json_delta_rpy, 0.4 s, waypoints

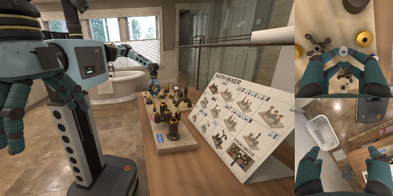R 344 -428 305, 0 0 -100, 0 100 0, 112, tips 19 -66 131, 19 66 131, -19 66 131, -19 -66 131. L 313 444 45, 0 0 -100, -100 -9 0, 15, tips 19 14 131, 19 -16 131, -19 -7 128, -19 6 128. Base. Camera 586 -578 416, -30 89 -36, 95 29 -7

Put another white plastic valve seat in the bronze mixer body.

{"right": {"position": {"x": 0.4, "y": -0.4, "z": -0.3}}, "left": {"position": {"x": 55.5, "y": -145.5, "z": 59.4}, "rotation": {"roll": -0.1, "pitch": -0.2, "yaw": -8.4}, "grip": 0.00, "thumb": {"thumb_x": 0.0, "thumb_y": -7.3, "thumb_z": -2.5}, "index": {"index_x": 0.0, "index_y": 11.9, "index_z": -4.0}, "middle": {"middle_x": 0.0, "middle_y": 2.8, "middle_z": -1.4}, "ring": {"ring_x": 0.0, "ring_y": -3.5, "ring_z": -1.9}}, "base": {"forward": -0.1, "left": -0.1, "turn_left": 0.0}}
